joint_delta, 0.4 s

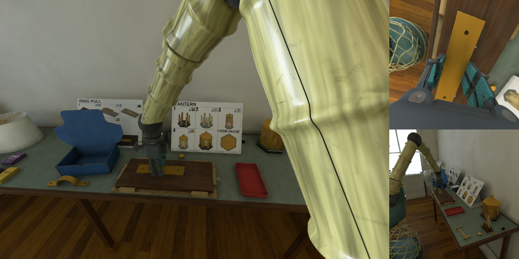R joints 148 -13 31 107 -10 -40 138, 622 124 859, 0 0 -100, 99 -12 0, 48. Torso joints 477. Camera 140 -5 1348, 85 -5 -52, -6 -100 0

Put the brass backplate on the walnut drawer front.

R468513476479478503487488
